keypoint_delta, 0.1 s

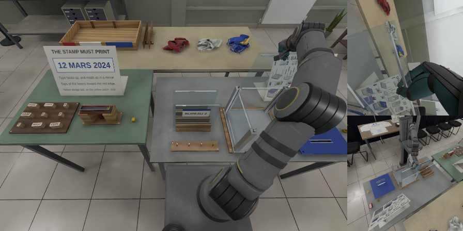R 493 393 578, 50 86 7, -2 -7 100, 0, tips 13 33 104, 19 44 105, 4 45 105. Base. Head 0 56. Camera 818, 0 83 56, 100 0 0

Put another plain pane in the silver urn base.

R494534498504499502505498502t501518492i498489495m500493497 B500500500
